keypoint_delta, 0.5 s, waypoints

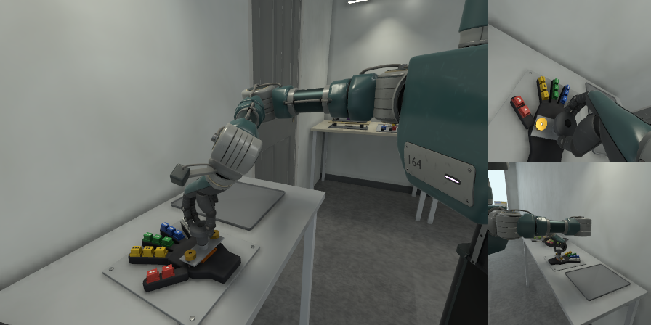R -106 299 463, -3 100 0, -69 -2 72, 43, tips 15 16 124, 25 75 125, 7 75 125, -10 43 56, -22 42 51. Base. Camera 407, -1 31 95, 100 3 0

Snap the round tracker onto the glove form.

R501512500491499510511499489t507548480i496473492m499475490r500499500l500500500 B500500500
